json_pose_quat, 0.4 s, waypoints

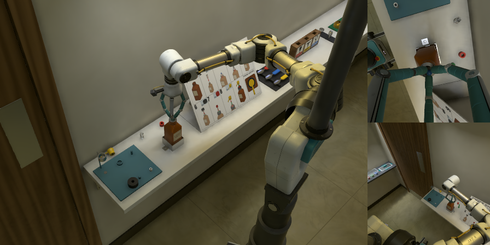R 568 -114 166, 0 0 -100, 58 -82 0, 8, tips 0 -9 199, 9 6 199, -9 6 199. Base. Camera -192 815 1410, 41 -55 -73, -79 -61 1
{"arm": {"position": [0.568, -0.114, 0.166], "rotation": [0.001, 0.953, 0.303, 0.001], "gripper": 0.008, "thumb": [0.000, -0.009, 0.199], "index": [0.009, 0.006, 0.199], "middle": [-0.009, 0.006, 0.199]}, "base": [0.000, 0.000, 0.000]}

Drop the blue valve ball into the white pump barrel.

{"arm": {"position": [0.565, -0.112, 0.165], "gripper": 0.000, "thumb": [0.000, -0.005, 0.198], "index": [0.003, 0.002, 0.196], "middle": [-0.003, 0.002, 0.197]}}
